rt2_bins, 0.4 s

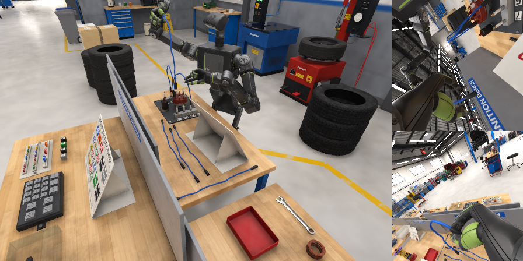R 435 -161 1494, 40 82 -40, 90 -44 -2, 10, tips 15 32 124, 23 57 125, 7 57 125, -10 43 55, -22 42 51. L 501 61 1207, 81 -58 -9, 58 82 0, 27, tips 15 -26 124, 24 -68 125, 7 -68 125, -10 -40 66, -21 -39 60. Base. Camera 1442 744 1708, -67 -45 -59, -55 83 0

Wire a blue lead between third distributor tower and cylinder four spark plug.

0 128 128 128 128 128 128 255 128 128 128 128 128 128 128 128 128 128 128 128 128 128 128 141 98 121 141 121 123 175 128 128 128 128 128 128 128 128 128 128 128 128 128 128 128 128 128 128
